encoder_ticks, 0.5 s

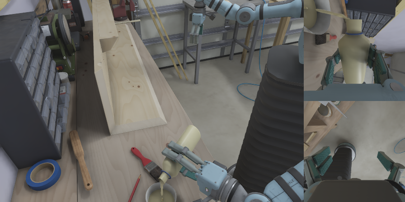R joints 70 0 45 0 -115 0, 553 -212 1126, 0 0 -100, 0 -100 0, 120. L joints -24 71 50 15 62 -24, 379 594 1127, 96 -26 -6, 9 12 99, 65. Torso joints 487. Camera 239 951 1635, 38 -69 -62, -90 -44 -6
2842,2048,2565,2048,737,2048,120,1777,2860,2619,2223,2757,1776,65,487

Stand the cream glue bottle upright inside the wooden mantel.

2841,2048,2566,2048,736,2048,120,1773,2862,2622,2228,2756,1775,62,487
